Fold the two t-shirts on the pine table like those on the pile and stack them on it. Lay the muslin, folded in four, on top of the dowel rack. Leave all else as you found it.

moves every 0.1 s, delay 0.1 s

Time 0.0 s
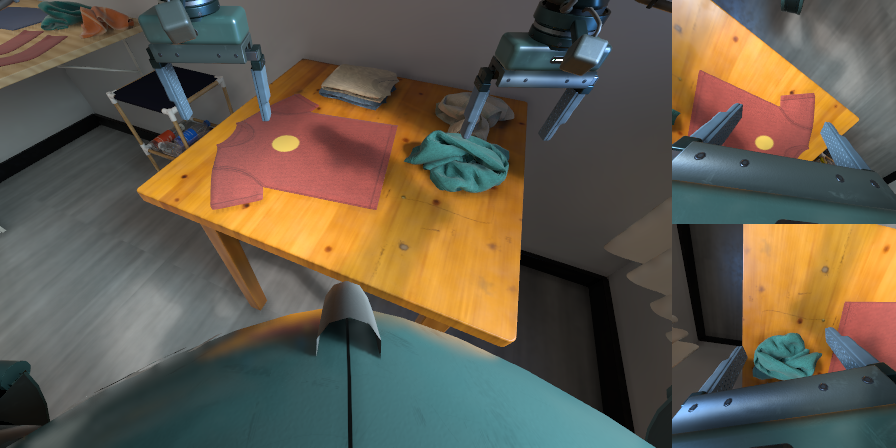C551 R564564346500600500400500503110e611520289 L457558351500600500400500503110e400516303 E502552

hold
E510497
E534488
E567477
E599466
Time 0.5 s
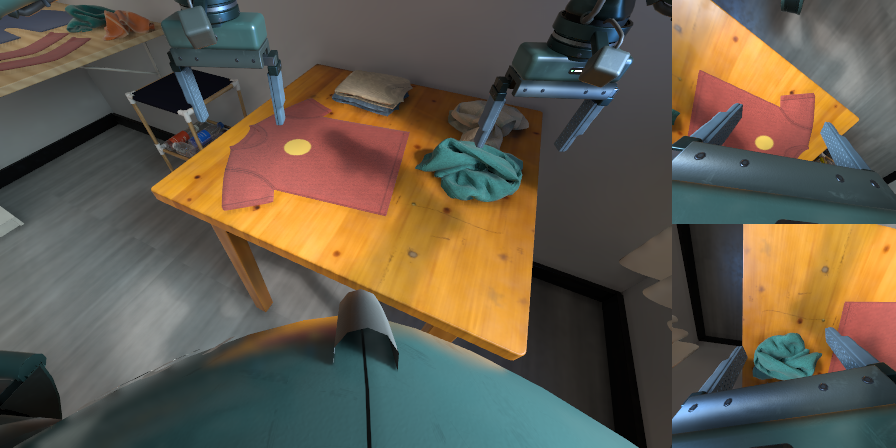C550 R572564341500600500401500510110e615520280 L466558353500600500401500510110e405517310 E506550

E622458
E628456
E618459
E593468
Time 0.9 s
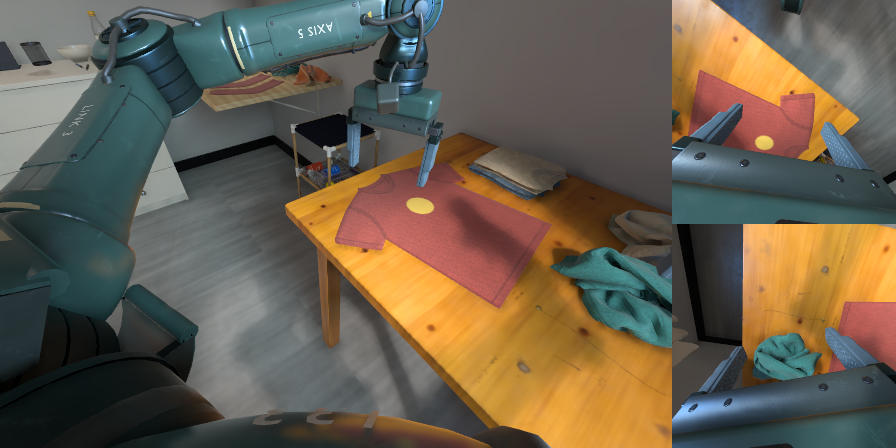C540 R614567290500600499418500557110e623523217 L528561352501600500418500557110e454520343 E535540

E558480
hold
hold
hold
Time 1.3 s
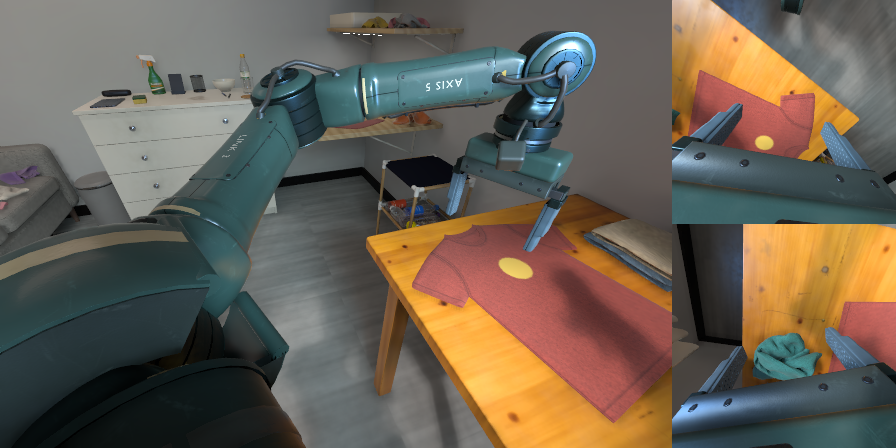C535 R626569258500600499435500576110e615525185 L557563340501600500435500576110e484522350 E550535

hold
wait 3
B501502498
B504507495
B508512492
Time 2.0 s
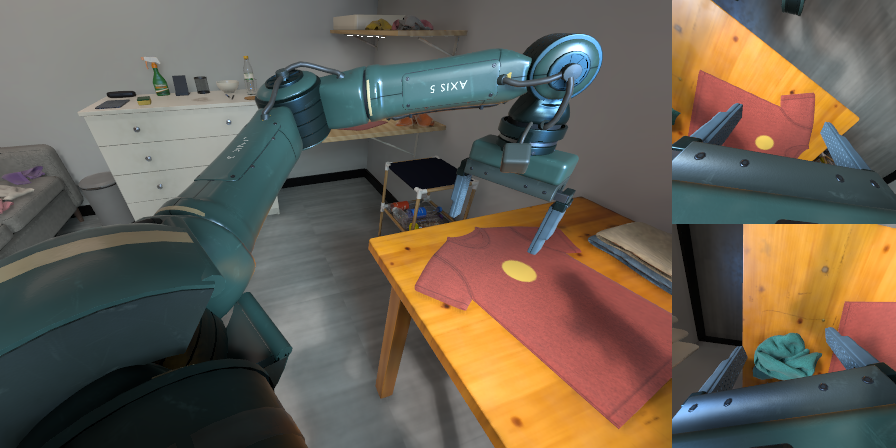C535 R626569257500600500435500576110e615525184 L558563339501600500435500576110e484522350 E550535

B511517489
B513521486
B515525483
B517528481
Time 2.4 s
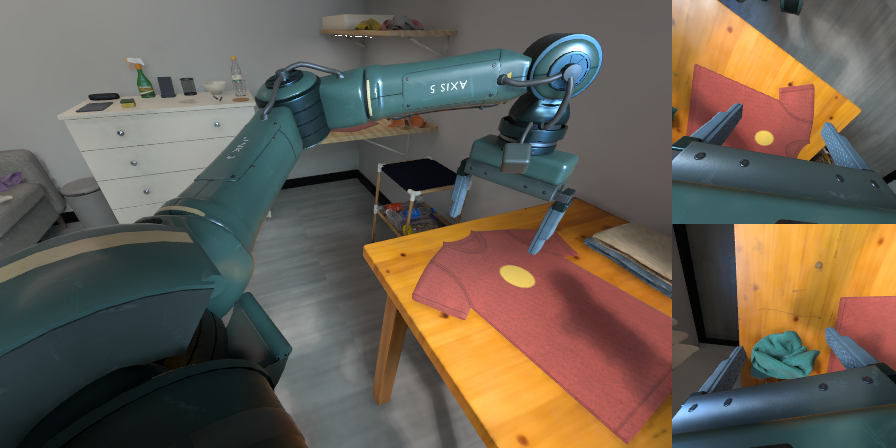C535 R626569257500600500435500576110e616525183 L558563339501600500435500576110e484522349 E550535

B519531479
B521533477
B522535476
B523536475
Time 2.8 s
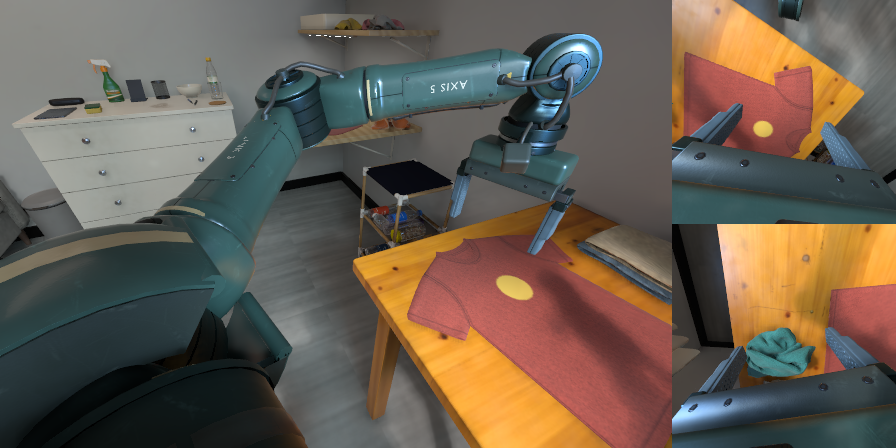C535 R626569257500600499435500576110e616525183 L558563339501600500435500576110e484522348 E550535

B524537474
B523537475
B522536475
B522534476
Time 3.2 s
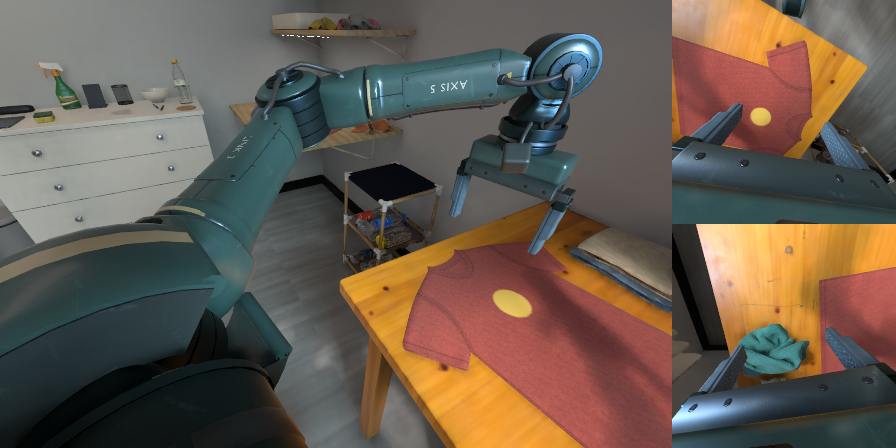C535 R626569257500600499435500576110e616525183 L558563339501600500435500576110e484522348 E550535

B520532478
B519530480
B516526482
B514522485
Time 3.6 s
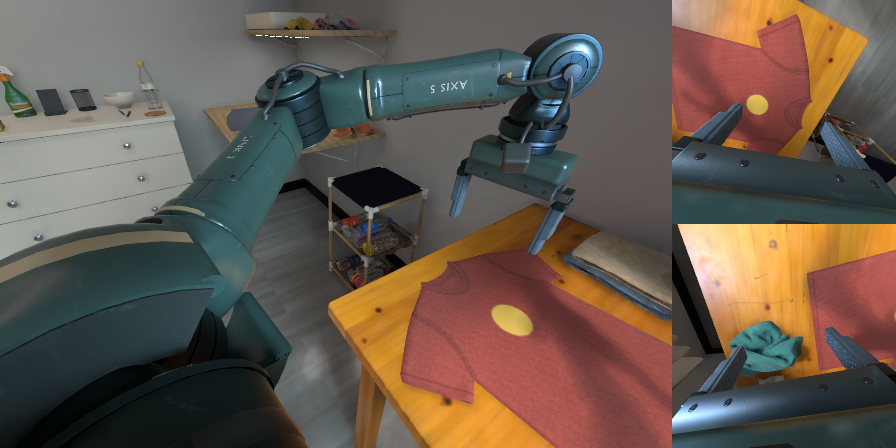C535 R626569257500600499435500576110e616525183 L558563339501600500435500576110e484522348 E550535

B511518487
B509514490
B506510493
hold
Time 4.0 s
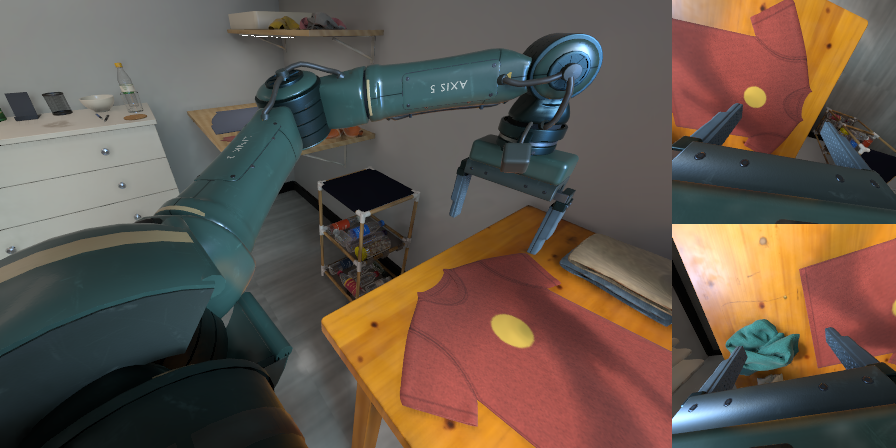C535 R626569257500600499435500576110e615525183 L558563339501600500435500576110e484522349 E550535

hold
B500500500
B501502499
B502503498
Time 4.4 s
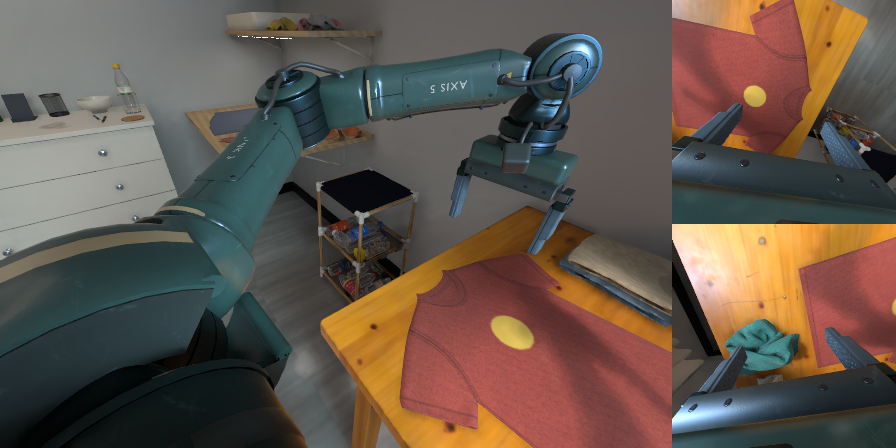C535 R626569257500600499435500576110e615525184 L558563339501600500435500576110e484522350 E550535

B502504498
B503504497
B503505497
B503506496
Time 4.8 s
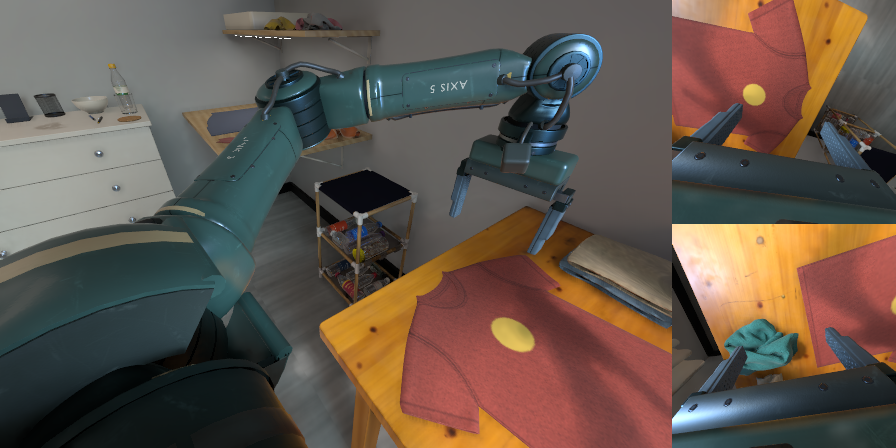C535 R626569257500600499435500576110e615525184 L558563339501600500435500576110e484522350 E550535

B504506496
B504507495
B504507495
B505508495
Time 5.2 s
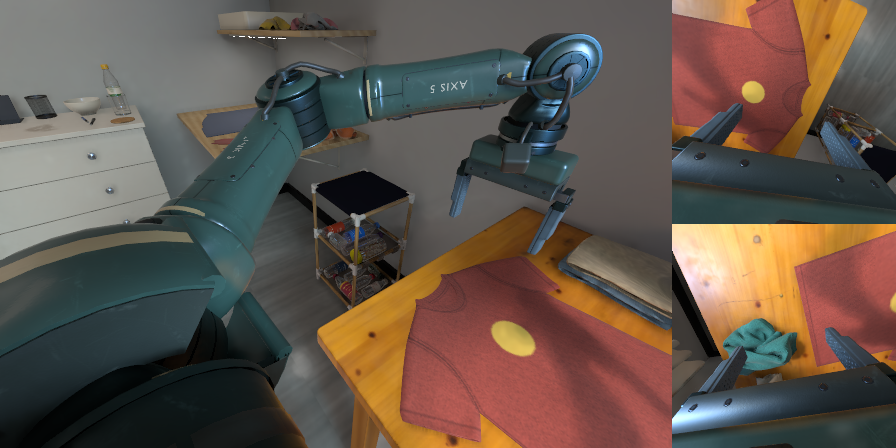C535 R626569257500600499435500576110e615525184 L558563339501600500435500576110e484522350 E550535

B505508495
B505508494
B505508494
B506509494
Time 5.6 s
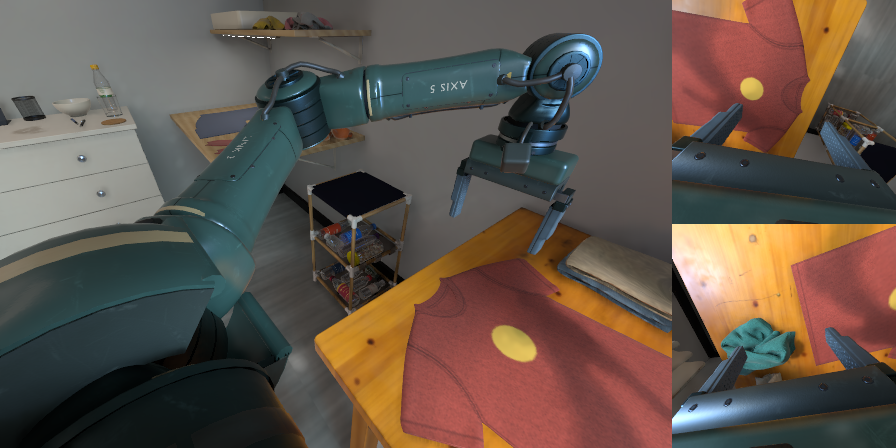C535 R626569257500600499435500576110e615525184 L558563339501600500435500576110e484522350 E550535

B506510494
B506510493
B505509493
B505509494
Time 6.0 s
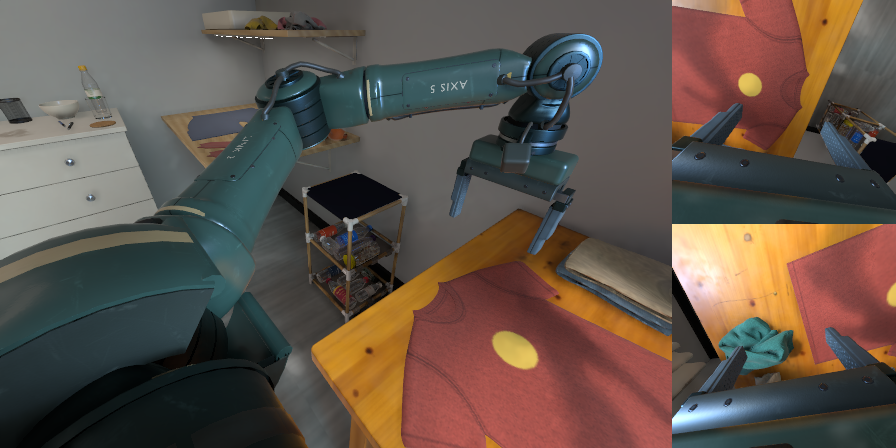C535 R626569257500600499435500576110e615525184 L558563339501600500435500576110e484522349 E550535

B505509494
B506509494
B506508494
B505508495
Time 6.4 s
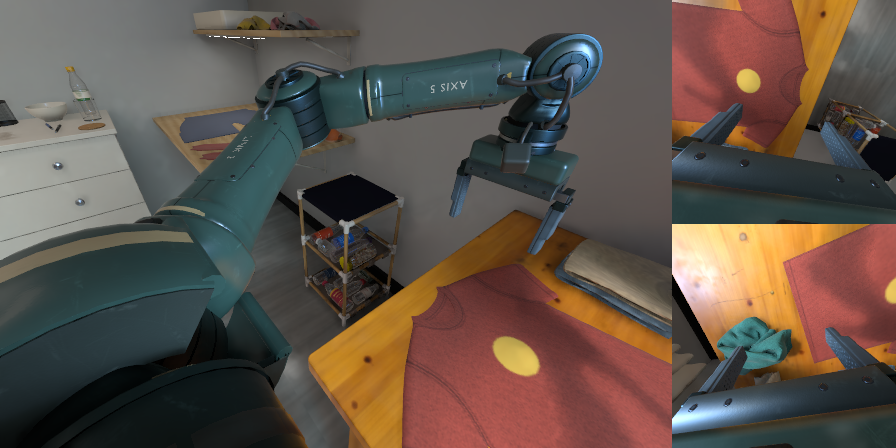C535 R626569257500600499435500576110e615525184 L558563339501600500435500576110e484522349 E550535

B504508495
B504508495
B504507495
B504506496
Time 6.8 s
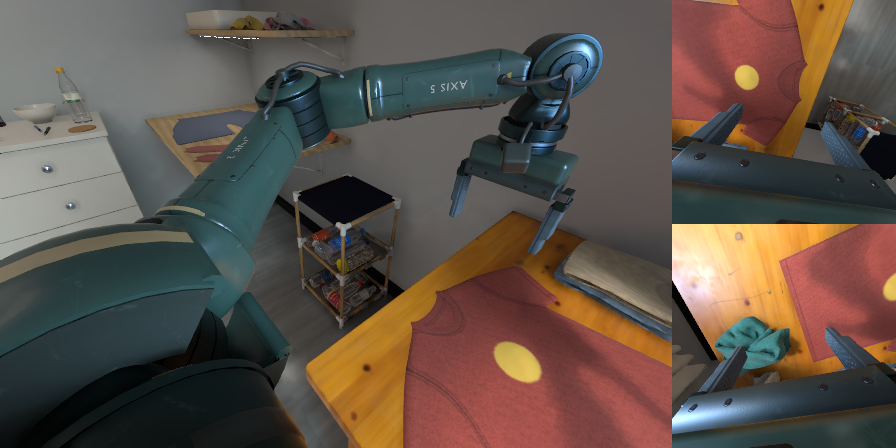C535 R626569257500600499435500576110e615525184 L558563339501600500435500576110e484522350 E550535

B504505496
B503505496
B502504497
B502504498
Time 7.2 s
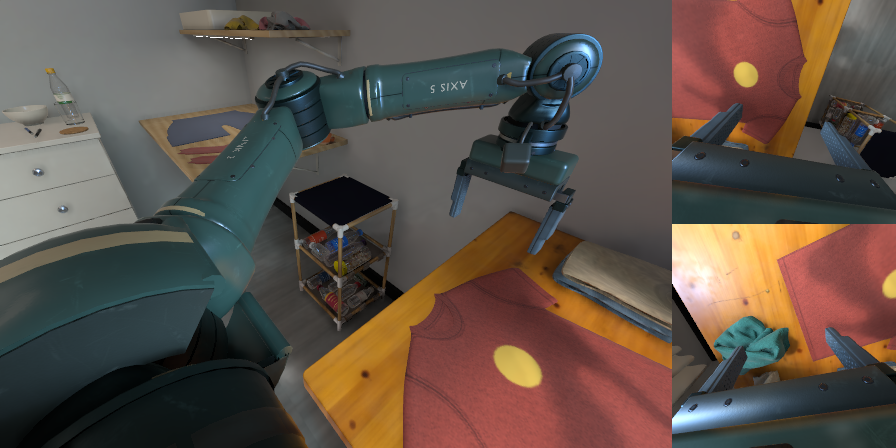C535 R626569257500600499435500576110e615525184 L558563339501600500435500576110e484522350 E550535

B502503498
hold
B501501499
hold
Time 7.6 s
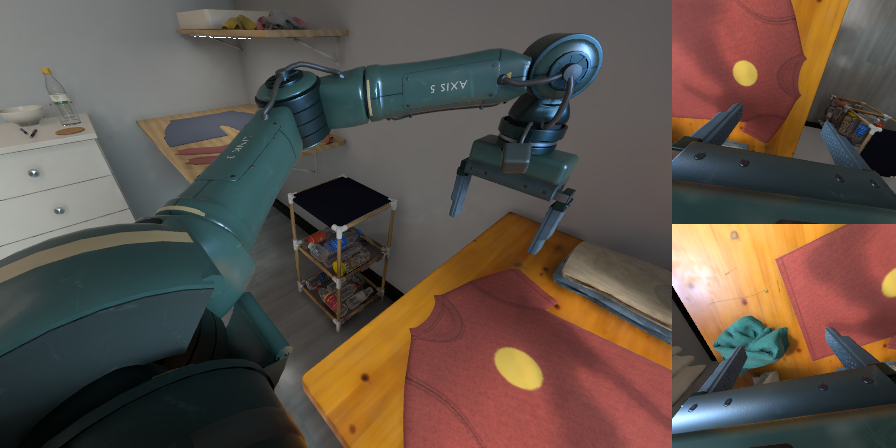C535 R626569257500600499435500576110e615525184 L558563339501600500435500576110e484522350 E550535

hold
hold
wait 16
E490503
E466510
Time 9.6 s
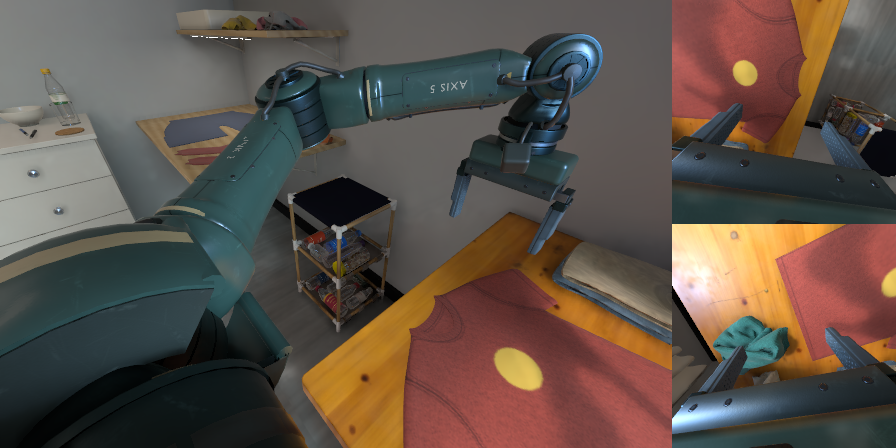C535 R626569257500600499435500576110e615525184 L558563339501600500435500576110e484522350 E550535

E433520
E400530
E377537
E369539
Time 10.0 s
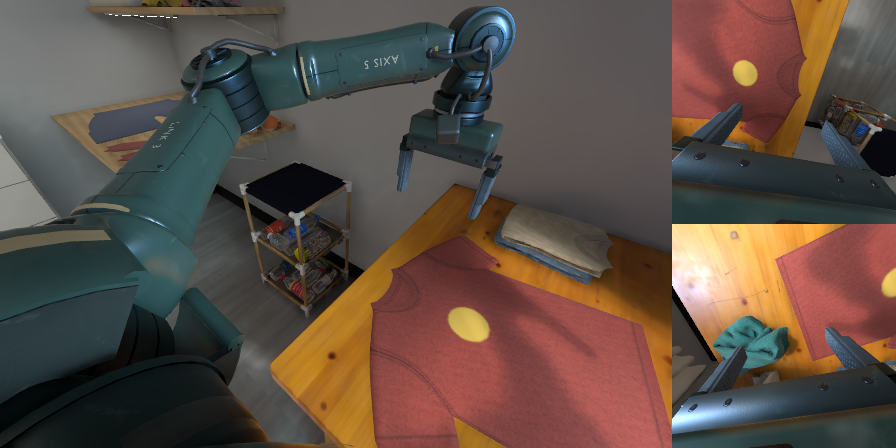C539 R616568286500600499420500560110e623524212 L532562351501600500420500560110e458520344 E537539

E377537
E400530
E436519
hold
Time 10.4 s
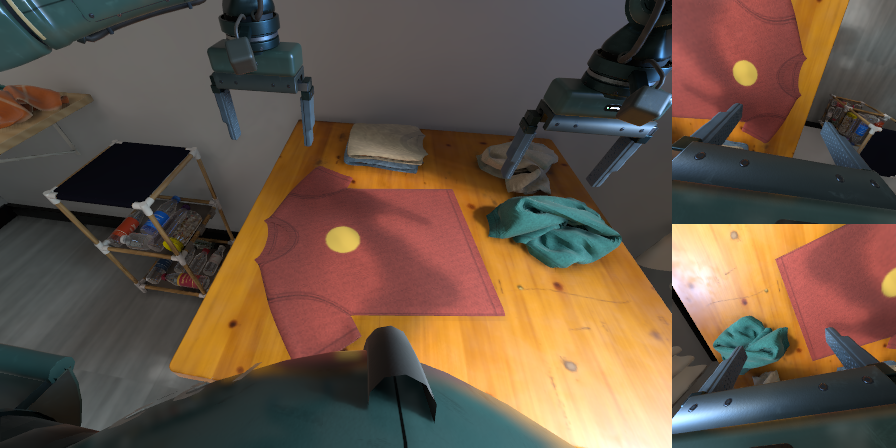C548 R572565340500600500401500511110e615521279 L467559353500600500401500511110e406518310 E506548

hold
hold
hold
hold
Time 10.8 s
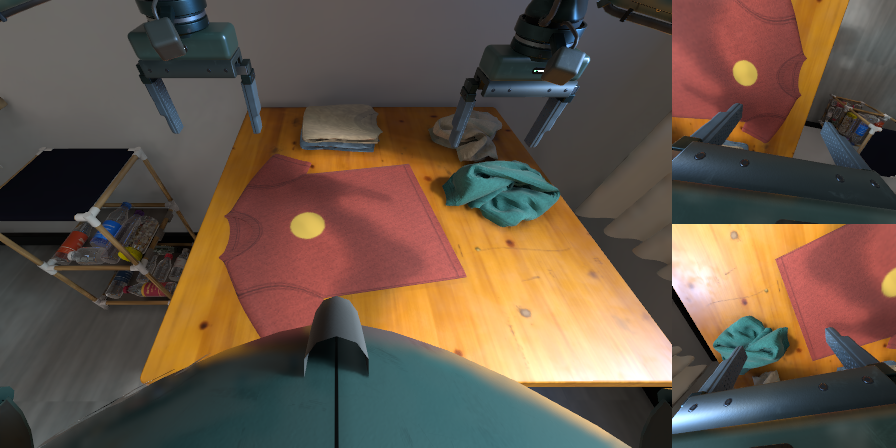C550 R560564348500600500400500500110e609520293 L453558349500600500400500500110e398517299 E500550

hold
R498506505500507500460 L499507502500492500460
R495512510500513500460 L498514504500484500460
R493516512500515500460 L497518506500481500460
R494515511500516500460 L497518505500481500460
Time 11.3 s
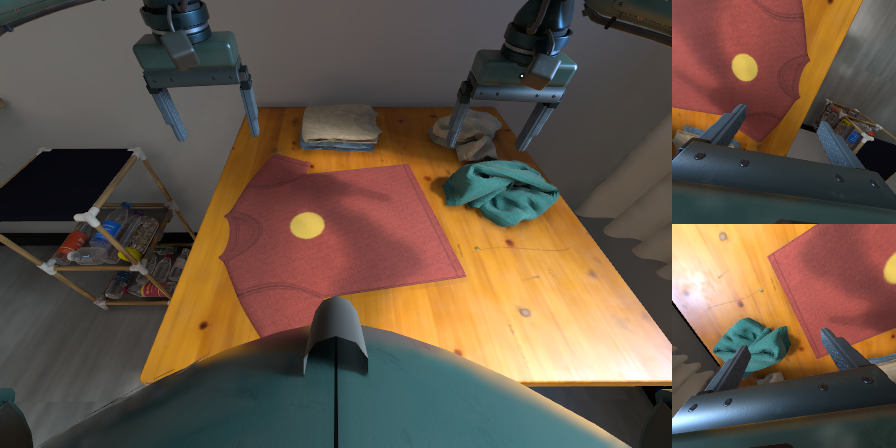C550 R559568351500600500401501512094e608521294 L453562350500600500401500485095e398518300 E500550

R494514511500516500460 L498517505500481500460
R494515512500516500460 L498516505500481500460
R494515512500516500500 L498517505500481500468
R494515511500515500500 L497518505500481500500
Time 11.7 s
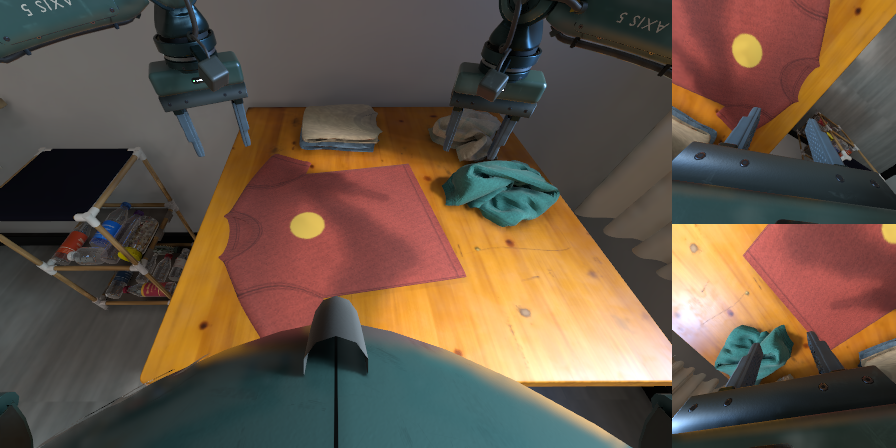C550 R556574355501600499406501535058e604523298 L452570352500600500410500457059e397521300 E500550

R494515511500515500500 L497517505500481500500
R494514512501516501500 L498516505500481500500
R494514511501516500500 L498517505500481500500
R495515511500515500500 L498517505500481500500
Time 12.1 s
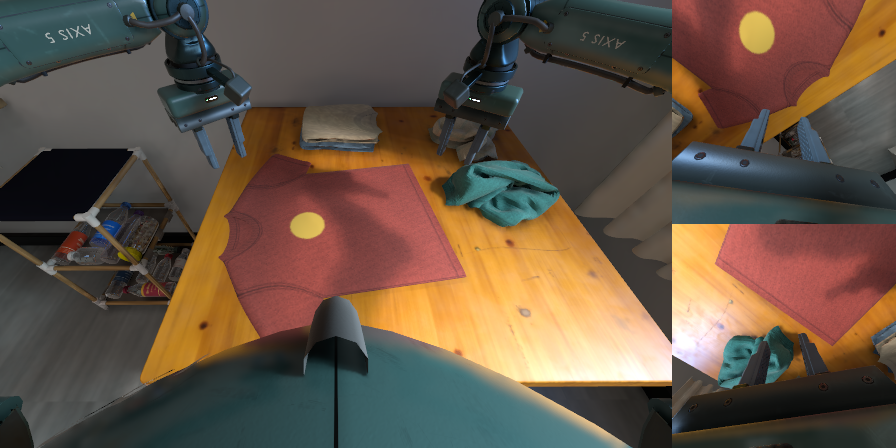C550 R553580360500600500417500556040e600526301 L451577354500600500426500433040e397524301 E500550

R494515512500515500500 L497517505500481500500e501502501
R494515511500516500500 L498516505500482500500e501503501
R494514511500516500500 L498516505500482500500e502504502
R495514511500515500500 L498517505500481500500e501508502
